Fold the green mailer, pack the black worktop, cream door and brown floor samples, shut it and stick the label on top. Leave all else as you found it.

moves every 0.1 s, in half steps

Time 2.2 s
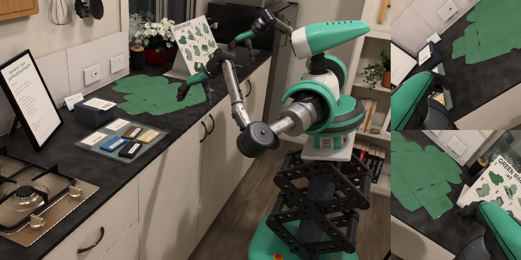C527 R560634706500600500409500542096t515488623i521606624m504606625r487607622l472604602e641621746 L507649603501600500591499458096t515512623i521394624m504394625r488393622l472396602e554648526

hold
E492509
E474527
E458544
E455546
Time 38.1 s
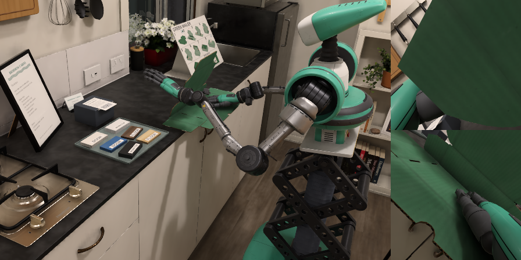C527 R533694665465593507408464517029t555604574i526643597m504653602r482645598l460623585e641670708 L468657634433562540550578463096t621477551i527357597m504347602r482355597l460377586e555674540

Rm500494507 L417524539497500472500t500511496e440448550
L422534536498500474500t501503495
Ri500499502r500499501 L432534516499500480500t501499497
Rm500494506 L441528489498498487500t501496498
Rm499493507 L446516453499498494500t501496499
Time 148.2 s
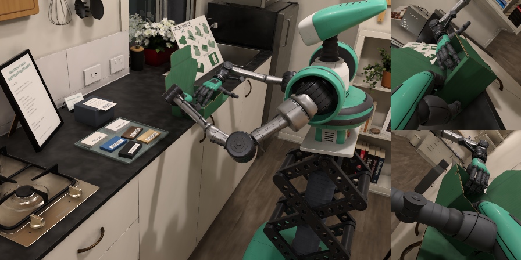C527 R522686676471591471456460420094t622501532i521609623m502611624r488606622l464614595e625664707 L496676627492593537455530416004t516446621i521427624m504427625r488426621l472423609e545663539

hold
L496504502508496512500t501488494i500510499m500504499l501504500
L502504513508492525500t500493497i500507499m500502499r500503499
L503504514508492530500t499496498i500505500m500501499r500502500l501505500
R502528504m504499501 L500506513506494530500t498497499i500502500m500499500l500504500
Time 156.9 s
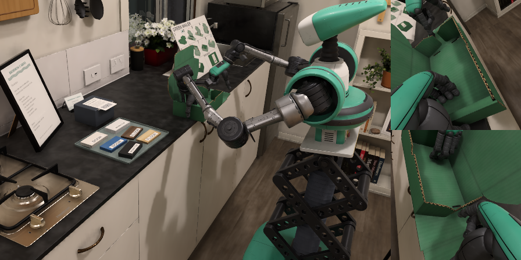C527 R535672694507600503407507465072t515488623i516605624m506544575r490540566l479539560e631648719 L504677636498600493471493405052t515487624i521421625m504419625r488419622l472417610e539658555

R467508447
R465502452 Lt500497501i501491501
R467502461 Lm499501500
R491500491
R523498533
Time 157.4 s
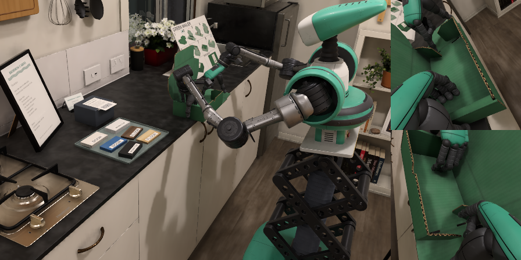C527 R530672685507600503407507465072t515488623i516605624m506544575r490540566l479539560e623649715 L503677636498600493471493405051t515486625i521420626m503420625r488419622l472417610e539658555

R547496555 Li500491500
R558498549 Lm501500500
R558502523e563488523
R552506497
R526504471 Lm500499500
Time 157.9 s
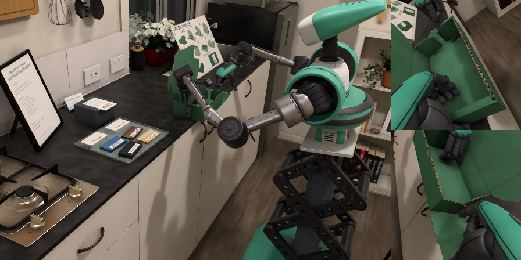C527 R544672691506600503407507465072t515488623i516605624m506544575r490540566l479539560e638647721 L504677636498600493471492405051t515486625i521420625m504420625r488419622l472417610e539657555

R497504454 Lt501498499
R481504444
R481504443 Lt501499499
R488500468
R497498504 Lt500499500
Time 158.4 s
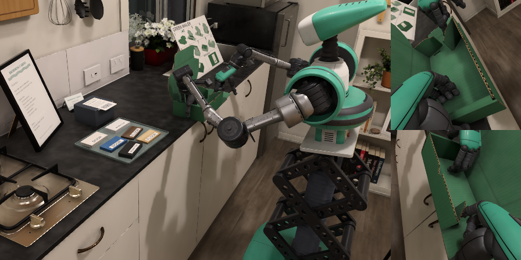C527 R541672680507600503407507465072t515488623i515605624m506544575r490540566l479539560e633650719 L503677636498600493471493405052t515486624i521420625m504420625r488419622l472417610e539657555

R504496540 Li500491500
R508492565
R503466570
R495436558 L500522500
R493422535499504507500 Lt500498501i500490501
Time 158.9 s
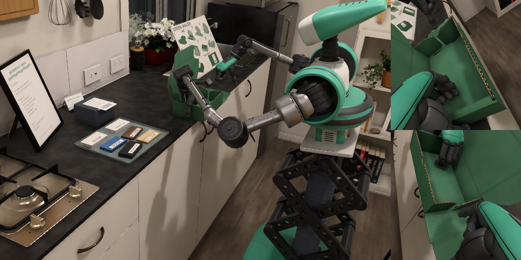C527 R542662694506600503406506465072t515488623i516605624m506544575r490540566l479539560e636645721 L504677636498600493471492405052t515487624i521420625m504420625r488419622l472417610e540657555

R500432513496512515500
R509448496494518523500
R513462485491522527500
R513472480491522527500
R509478482494518523500
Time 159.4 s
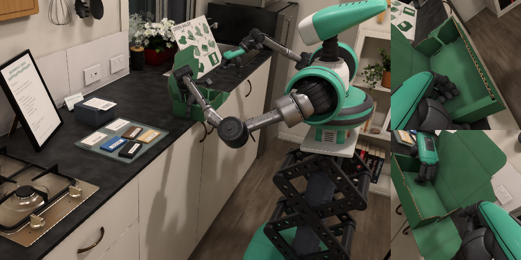C527 R544650691484599498403484482072t515488623i516605624m506544575r490540566l479539560e645643724 L504677636498600493471493405052t515486625i521420625m504419625r488419622l472417610e539657555

R505486488496510515500
R500496496496504506500 Lt501499499
hold
R497504504499500498500
hold
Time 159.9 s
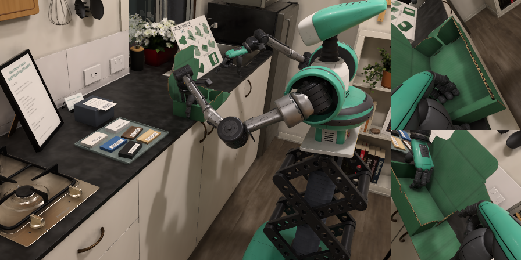C527 R545649690479598497403479485072t515488623i516605624m506544575r490540566l479539560e648643724 L504677636498600493471493405052t515486624i521420625m504419625r488419622l472417610e539657555

R496502502e495508498 Lt500499500
Re486530489 Li501490500
Re477550480
Re473558473
R496502502e468560467
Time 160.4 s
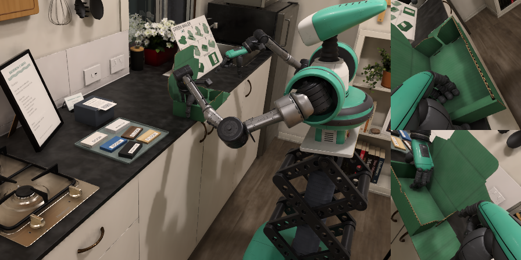C527 R545649690479598497403479485072t515488623i516605624m506544575r490540566l479539560e644651721 L504677636498600493471493405052t515487624i521420625m504419625r488419622l472417610e539658555

R496500502e471552468
Re481530480
hold
Lm500501500
Lt500500501
hold
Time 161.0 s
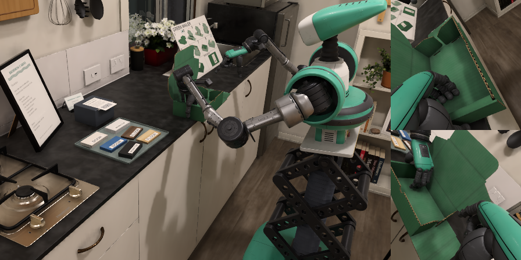C527 R545649690480598497403479485072t515488623i516605624m506544575r490540566l479539560e640658716 L504677636498600493471493405052t515487624i521420625m504420625r488419622l472417610e540657555

R505510506499500503500
R523530515496500511500
R540548522495498518500 Lt500500499
R551556526495496522500e632516483
R553556525494496523500e625530460 Li500490501
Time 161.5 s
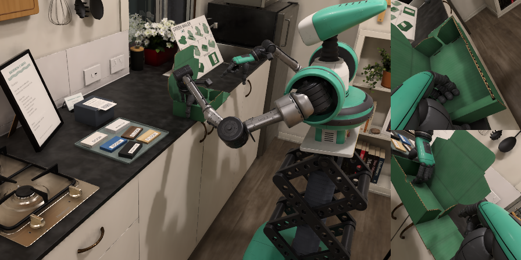C527 R553658694466594494407466484072t515488623i516605624m506544575r490540566l479539560e660662714 L503677636498600493471493405052t515487624i521420625m504420625r488419622l472417610e539657555

R554562527495496525500e615550430
R557568530493496526500e607558405 Li500489501
R560572531493496526500e598550391 Lm500499500
R557572530495498527500e581540388
R544576525495500525500e555536395
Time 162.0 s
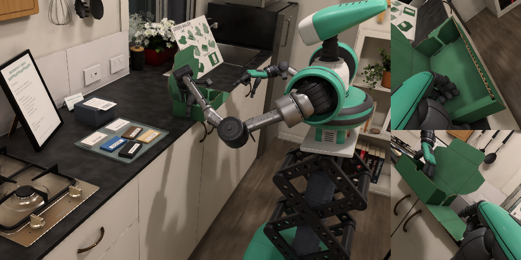C527 R568675701445583489419444483072t515488623i516605624m506544575r490540566l479539560e687674691 L504677636498600493471493405052t515487624i521420626m504420625r488419622l472417610e539657554

R526576516494502523500 Li500489500
R506576508495506522500
R495574503496508520500
R489570501496508520500
R487566500497506517500
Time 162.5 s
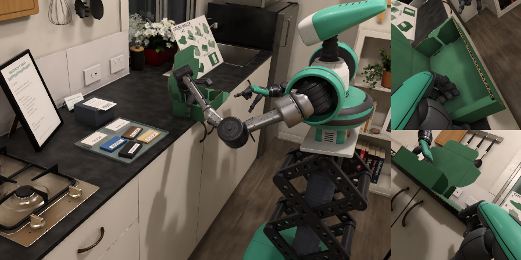C527 R569691702431571490430430489072t515488623i516605624m506544575r490540566l479539560e689683669 L504677636498600493471493405053t515487624i521420626m504419625r488419622l472417610e539657555

R474548502497504513500
R461526506499502507500
R453510508 Li501489499
R454502507
R470484506
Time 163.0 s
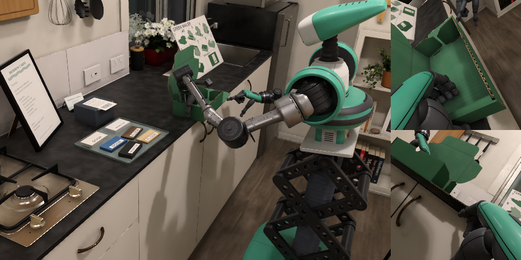C527 R559698704426567490434425491072t515488623i516605624m506544575r490540566l479539560e680688667 L504678636498600493471492405053t515487624i521420625m504420625r488419622l472417610e539658555

R487464504499496498500
R495450507501492497500
R493446508502488495500 Li501489501
R487448513503480492500 Lm500500501
R478448518503474487500i499501499 L500522500
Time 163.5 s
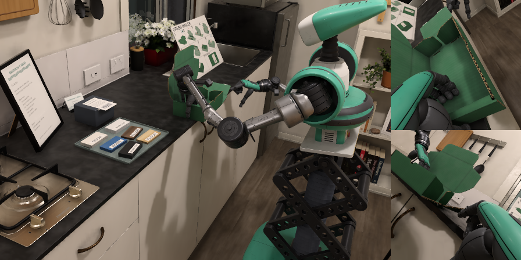C527 R557684705431570483432429482071t515488623i516604624m506544575r490540566l479539560e678685679 L504677636497600493471492405053t515487624i521419625m504419625r488419622l472417610e539658555

R474448520504470485500i499502499 L500524500
R472448516505468484500
R474448511507466483500i500505498 L500524500m499500501
R474448506509468482500
R469450500508468485500i500506498
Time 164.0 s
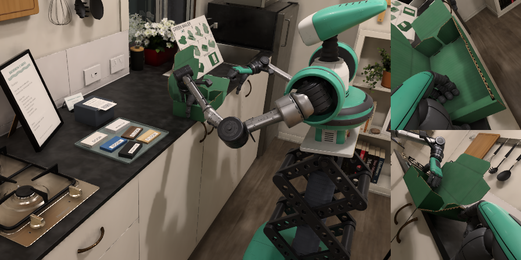C527 R551671707449581470431441458070t515488623i515602625m506544575r490540566l479539560e664675702 L504677636497600493471493405052t515487624i521420625m504420625r488419622l472417610e540658554

R462452492507466488500i500507497 Lm499500501
R457456486508466489500i500508497
R454458480509466491500
R454464471511468490500
R455468464511470490500
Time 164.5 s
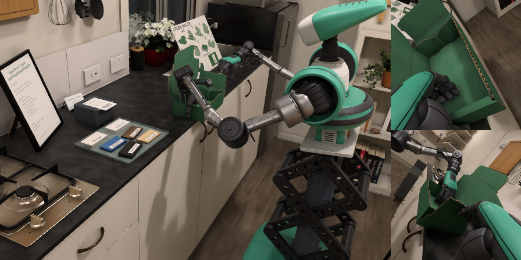C527 R541660701468587464442451434073t515488623i515608623m506544575r490540566l479539560e641665712 L504677636497600493471493405052t515487624i521420625m504420625r488419622l472417610e540658554

R460474460511474490500 Li501488501
R466482459510480493500 Lt500499501
R478490473507490496500i500502499
R490498489 Lt500499500
Ri500501499
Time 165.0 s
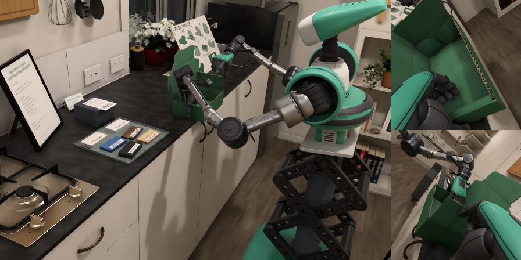C527 R536657694476591466449458425073t515488623i515607623m506544575r490540566l479539560e629660712 L504677636497600493471493405052t515487625i521420626m504420626r488419622l472417610e539658554

L501524502
Ri501502499 Lm500499500
hold
R495504503 L500524500
R494504505
Li500488499m500499499
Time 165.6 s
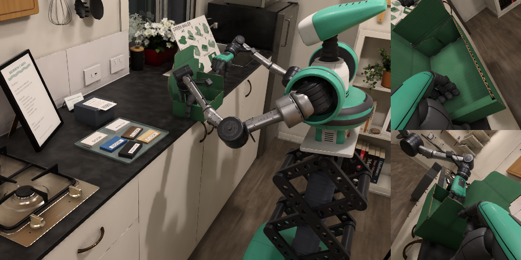C527 R536657695475591465449458426071t515488623i516604624m506544575r490540566l479539560e629660712 L504677636498600493471493405052t515487624i521420626m504420626r488419622l472417610e539658554

Ri500505498
hold
Lm501500500
Ri499501499
Ri500501499 Lm500501501
Ri502502500m500501513r500499505l500499501 Li501489501
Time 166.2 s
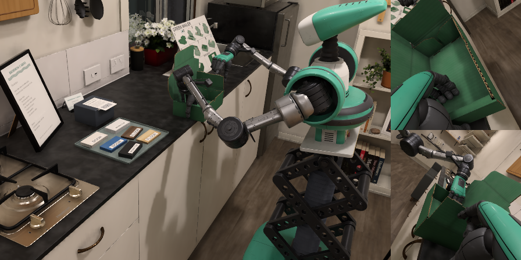C527 R536657695475591465449458426070t515488623i515602625m506544575r490540566l479539560e628660712 L504677636498600493471493405052t515487624i521419625m504419625r488419622l472417610e539658554

Rm499512533r499503528l501498516
Rm498542547r496531552l499512539
Ri503502499m499554536r496559549l493545546
Rm499545517r498557527l492566526
Ri503501500m500526503r501535505l495550505
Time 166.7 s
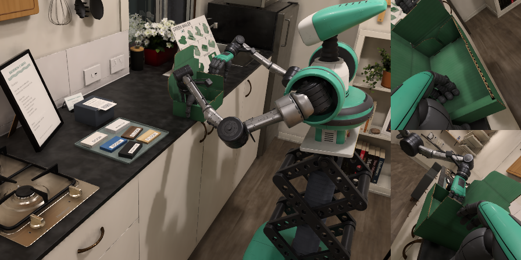C527 R536657695475591466448458426096t515488623i519605624m504594626r486589624l474577610e628660712 L504677636498600493471493405052t515487624i521420625m504420625r488419622l472417610e539658554

Ri503501500m500513499r501517498l499524494
Ri503501500m500507499l500507497
R495502498501498497500t500506501i501494501m500497499r500499499l500496502
R484502481506496495500t500511501i500488501m500490500r500490500
R470502461512492492500t500516501i499485501m500487500r500489500l500492504
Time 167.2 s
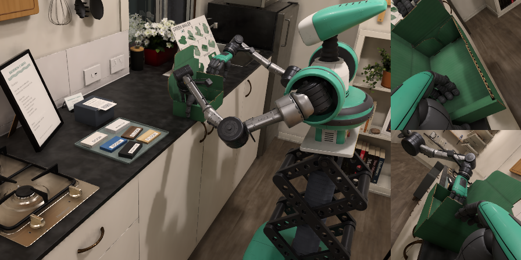C527 R534657692478592468449461423086t515496624i521595626m504599625r487598622l472596606e627659712 L504677636497600493471493405052t515487624i521420625m504420625r488419622l472417610e539658554

R465508452515490490500t500514500i500488500m500487500r500489500l500493503
R465518452521490488500t500513500i500489500m500487500r500489500l500492503
R468532458526494485500t500507500i500496500m500488500r500489500l500489502
R469542464530496483500t500506500i500496500m500495500r500496500l500495501
R471548481530498483500t500501500i499500500r500495500l500497499
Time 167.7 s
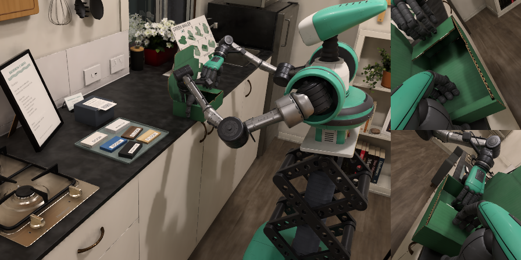C527 R527664681492599486451484414055t515511624i521582625m504581624r487584622l472585610e615654708 L504677636497600493471493405052t515487624i521420626m504420626r488419622l472417610e539658554

R471546492530500483500t500507500i500497500m500501500l500499499
R472540498526502485500t500513499i500493499m500498500
R475534499520500490500t501517498i500491499m500496500r500495500l500495500
R483522502511500495500t500497500i500501500m500497501r500499500l501500500
Rl500501500 Lm500500499
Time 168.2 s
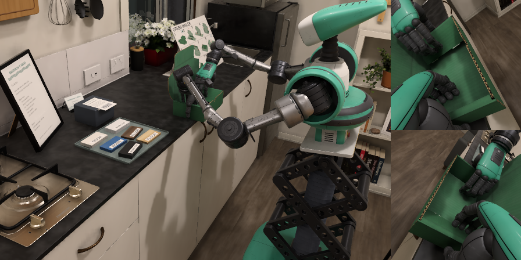C527 R522671681502600503451503413043t516521624i521578625m504580625r487579622l473582609e607650704 L504677636498600493471493405052t515487624i521419626m504420626r488419622l472417610e539658554

Rt499489501i500505501
hold
R497504504502500499500t500503500i500497500m499500500r500497500l500496500 L498520501t500497500i500497500m500502500r500503500l500501500
R496510504507500501500t500506500i500495500r500495500l500494500 L496510502t500495500i500503500m500504501r500505500l500504500
R496516504512498505500i500495500r500495500l500494500 L496498502i500505500
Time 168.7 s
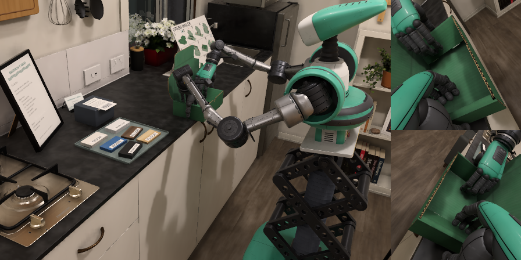C527 R522672681501600506451505413047t515518624i521578626m503581625r488578622l472578609e607650704 L503677636498600492471492405050t515485624i521419625m504422625r488423622l472420610e539657555

R498518505512498507500t500504500i500501500r500501500l500494500 L494496496496504502500t500501500m500504500r500505500l500503500
R500516504514498506500t500503500i500502500m501500500r500502500l500494500e511498508 L493496490498506501500t500502500i500505500m500505500r500505500l500503500
R501514502513496505500t500499500i500499500r500499500l500498500 L493498486501508502500i500505500m500505500r500505500l500504500
R501514502514496506500t500505499i500493499m501498499r500499500l500502500 L494498483503508501500i500506500m500505500r500505500
R499518503514498506500 L492500484504508498500i500506500m500505500r500505500l500504500
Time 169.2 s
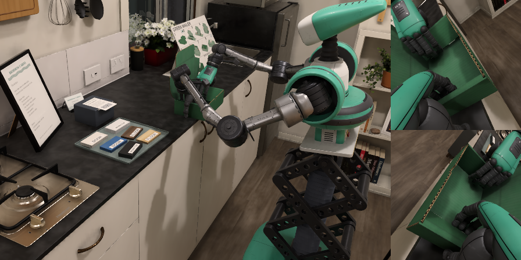C527 R521676683494598518452513413042t515521624i521576625m504580625r487577622l472575609e609651706 L501677633497600493465492406042t515486624i521429626m504429625r488430622l472425610e539656554

R499516503512498505500t500505500m500498500r500498500l500501500 L494500487504506498500i500506500m500505500r500505500l500504500
R499510503506498504500t500505499i500497500m500498500 L496500493502504499500i500506500m500505500r500502500l500504500
R501506502t500506499i500497500m500498500l500499500 Li500506500m500501500r500500499l500504500
R501506502502500499500t500507499i499495500m500497500r500498499l500498500 Lt500492499i500504499m500502499r500502499l500507500
Rt501507499i500494500r500498499 Lt501479497i499510497m500505498r500503499l500507500
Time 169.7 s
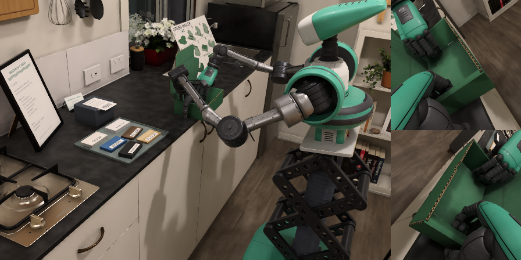C527 R521677683492597522453516413035t515525624i521574625m504577625r488574621l472574609e610651706 L501676632497600494463494407035t515482624i521433626m504432626r488432621l472432610e539656553

Rt501507499i500492500m500497500 Lt502468492i499516494m500509497
Rt501509498i500491499m500497500l501498500 Lt503471491i499517494m500509497r500503499
Rt501509498i500490499m500497500r500499500 Lt502478492i499519494m501511497r500503499l500502500
Rt501509498i500489498m500497500l500497500 Lt501488495i499518494m501510497l500506500
Rt501510497m500497499 Lt501487495i500519494m501511497l500507500
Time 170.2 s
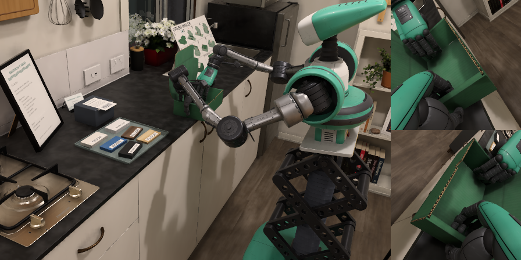C527 R521677683492597522453516413027t516530623i521571625m504573625r488573621l473572609e610651706 L501677632497600494463494407005t517459619i520440625m504439624r488436620l472437610e539656553

Rt501511497i500488498m500496499r500499500l500498500 Lt502484494i500519494m500511497l500507500
Rt501512497i499487497l500498500 Lt502483492i499519493m500511497r500501500l501503499
R502506504t501513496i499487497r500499500 Lt502480492i498520493m500511497l500503499
R503506505t501514496i499486497m500496500r500498500 Lt502479490m500512496l501503499
R504506509496500502500t501515495i500485496m500496499 Li500520492r500501500l500502499
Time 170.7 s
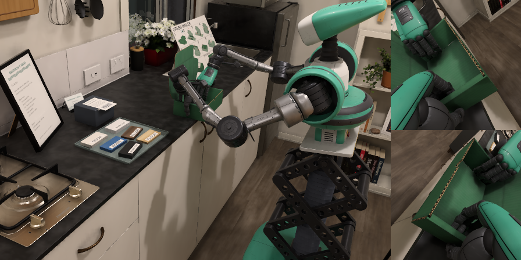C527 R521677683492597522453516413024t515532623i521571625m504572624r488571621l472569609e610651706 L501676632498600494463494407004t517461621i521442626m504441626r488437620l472441610e539656553

R504506512488498508500t502516495i500484496m500495499
R504504513481496512500t502516495i500483496r500498500
R504504513478494513500i499482495m500494498r500497500
R503502510477494516500t501515495i499481495m500493498r500496499l500498500
R504500509477494516500t501514495i499481495m500493498r500496499
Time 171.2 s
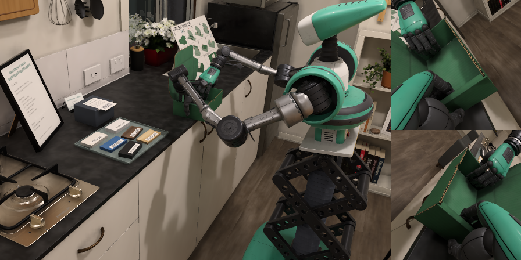C527 R521677685479598504456494410012t515539621i520566625m504568624r488568621l472568609e616656708 L501676632498600494462494408004t516461621i520442626m503442626r488438620l472442609e539656553

R504498509477494516500t502514495i500482495m500494499r500496499l500497500 Lt502478489r500501500l501500500
R502498508476494514500t502514495i500483494m500494499r500496500
R503498510476494514500t502514495i500485495r500499500l501496500
R504498513477494516500t502515494i499484494m500495499r500498500l501497500
R505498511482496513500t502516493i499482493m500494498r500497500 Lt503477489m502511495r500501500l499500500
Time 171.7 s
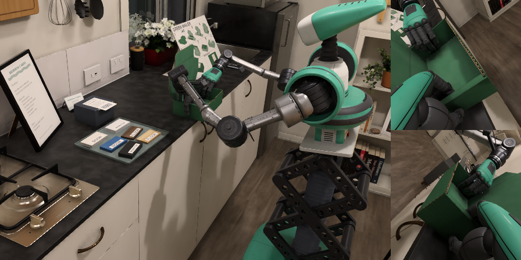C527 R522677686467593483464471411004t516543621i521561625m504563624r487565621l472568610e622661708 L501676632498600495463494407004t516461621i520442626m503441626r488439620l473441609e539656553

R502498508490498507500t502517493i499481493
R501496506m500494498l500495499
Rr501496499
R502496508
hold
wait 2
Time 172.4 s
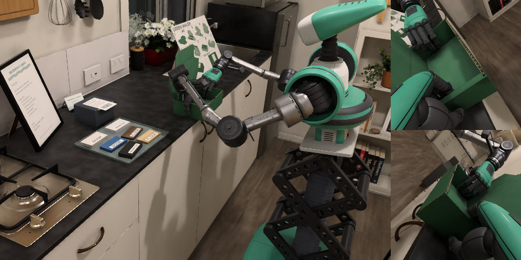C527 R522677686466592482465470411004t516543621i522561625m504562624r488564621l472567609e622662707 L501676632497600495463494407004t516460621i520442626m504441626r488439620l472440609e539656553

R498498496506504513500t500514494i498486495m500495498r500497499 Lm500513494
R497496490515508522500t500509497i498489496m500497498r500498499
R498498492520508526500t499505499i499491497m500498499l501497500
R498498496520508526500t499503499i499493497 Lt502478489i500520491m501512494r500501500l501502499
R499498498521508525500t500503499i500493497m500499499r500499500
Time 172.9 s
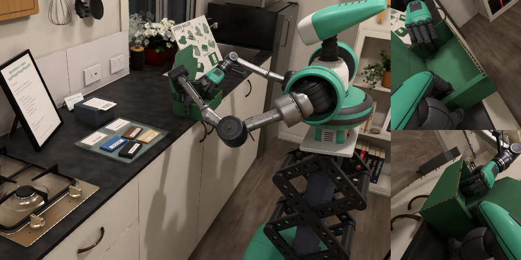C527 R521677686452588497464478409006t515540622i521560625m504562624r488564621l472567610e628664708 L501676632497600494463494407004t517461621i522442626m503442626r488440620l472441609e539656553

R499498498521508525500i499493498
R499500498523508524500t500504499l500498499
R498500501523508524500t500503499i500494498m500499500
R498500501522508522500i500495498
R498500501521508521500t500503499l499500500
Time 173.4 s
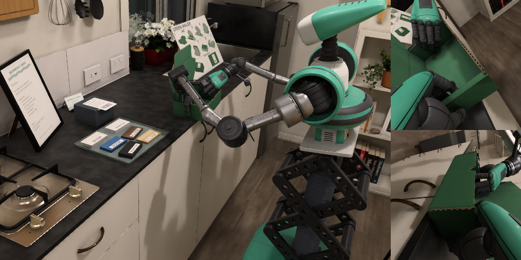C527 R520677686436575518462489408007t515540623i521560624m504563624r488564621l473566609e636667709 L501676632497600494464494407004t519462621i529444625m504443625r488441620l473442608e539656553

R500500500514504515500 Lt501476488i491520491r500501500
R501500502i500495499
hold
Rt500502500l501499500 Li500519492r500501500
hold
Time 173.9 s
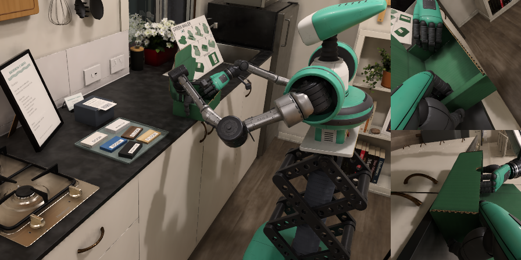C527 R520676686432569523461492408007t515539623i522560625m504563624r488564621l472566609e638668709 L501676632498600494463494407004t517462621i519443626m503443625r488441620l473442608e539656553

R499504503
R501510502 Li496520491r500501500
R501516502
R501520502
R502522504
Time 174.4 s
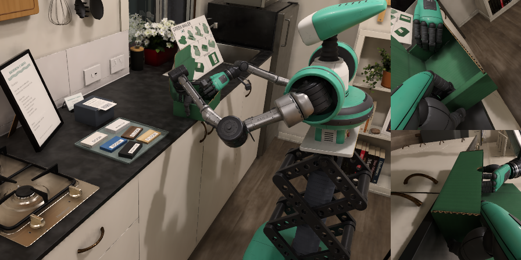C527 R520677686431569523461492408007t515539623i522560625m504563624r488564621l473565609e638668708 L501676632497600494463494407004t519462621i523443626m503443625r488442620l473442608e539656553

R500522504
R500524504t501502499
Rt501504499i499496499m500500501
hold
R500522504
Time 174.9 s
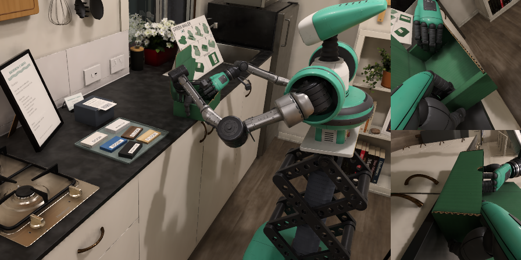C527 R520677685432570523461492408007t514539623i521560625m504563625r488564621l473565609e638668708 L501676632497600494463494407004t519462621i523443626m503443625r488442620l473442608e539656553

Rm500499500
Lt500476489m501510496r500501500
R499520503t502506498i500494499m500498500 Lt499480491i497519492m501509496l500499500
R499510503t502509497i500493498m500498499 L496498502t498484493i497517493m501508497
R496500502504500503500 L493498504t498487495i497515494m501507497l500499501
R491498504502502504500t502510496i500492497m500497499 L486498507498502501500t497489496i496514495m501506498l500499501
R484498508502504504500 L477498512498504501500t497490496i498512495r500500501
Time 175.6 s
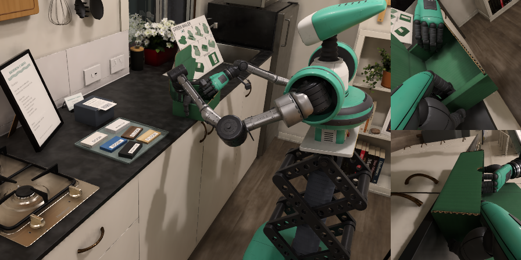C527 R519677686433570524460493409006t515540623i521559625m504562624r488564621l473565609e637668708 L500676632497600494463493407005t518463622i521443626m504443626r488443620l473441609e538655554

R475498512502506504500 L463498516500508500500t498491497i499511496m500505498r500499501l500501500
R467500514502508504500 L453498521500510500500i500510496m500504498r500500501
R464500518501510502500 L445500525500510500500r500501500
R466500517501510502500 L446500527500510500500t499491497
R473500513501508502500 L457500521499508503500r500502499
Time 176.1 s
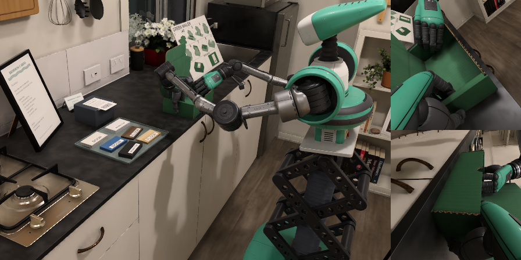C527 R511677690434570529453493412005t515540623i521559625m504562625r488564621l473565609e631667707 L488676638498600494455494411005t517463622i521444626m504443626r488443622l473442609e535645567

R480500510501506502500 L469500513499506503500t499492497
R491500504501504502500 L483500506i499509497
Lm500503499
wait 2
Rt500507497i499494498m500499499 Lt499494498i500507498m500502499r500500501
Rt500503500i500498500m500499500 Lt500498499i500502499m500501499r500501500
